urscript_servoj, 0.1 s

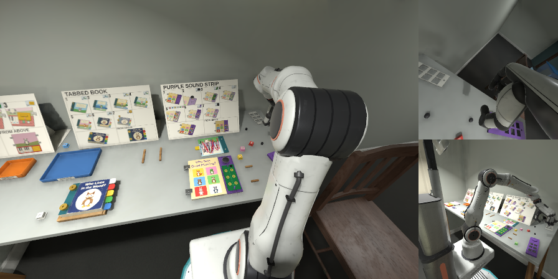R joints 21 14 97 -58 69 68, 579 -314 123, 4 1 -100, 1 -100 -1, 33, tips 22 29 160, 22 104 162, 9 62 105, -14 57 94, -30 55 85. Torso joints 370. Base. Camera 21 140 639, 70 -13 -70, -19 -98 0
servoj([0.3639, 0.2389, 1.6947, -1.0115, 1.2069, 1.1859])
rq_move(194)
set_thumb([0.022, 0.029, 0.160])
set_index([0.022, 0.104, 0.162])
set_middle([0.009, 0.062, 0.105])
set_ring([-0.014, 0.057, 0.094])
set_little([-0.030, 0.055, 0.085])
set_torso([0.370])
set_base([0.000, 0.000, 0.0000])

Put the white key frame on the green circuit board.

servoj([0.3398, 0.3759, 1.4799, -1.0159, 1.2903, 1.0957])
rq_move(193)
set_ring([-0.014, 0.058, 0.093])
set_little([-0.030, 0.056, 0.084])
